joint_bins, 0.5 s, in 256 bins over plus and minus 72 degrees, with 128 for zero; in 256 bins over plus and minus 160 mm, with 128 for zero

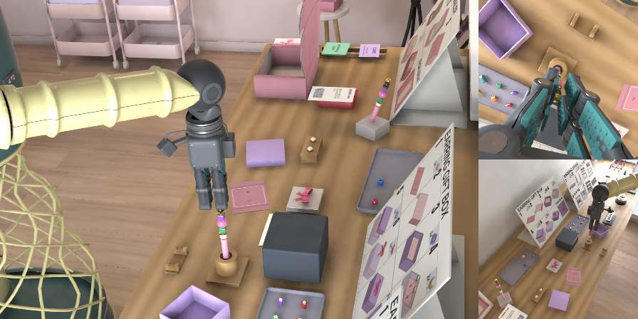R joints 115 54 61 102 103 80 -143, 749 -324 184, 0 -1 -100, -12 99 -1, 11. Torso joints 604. Camera 1055 -1343 945, -20 82 -54, 98 19 -8

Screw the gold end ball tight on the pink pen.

130 127 125 128 129 126 164 23 128
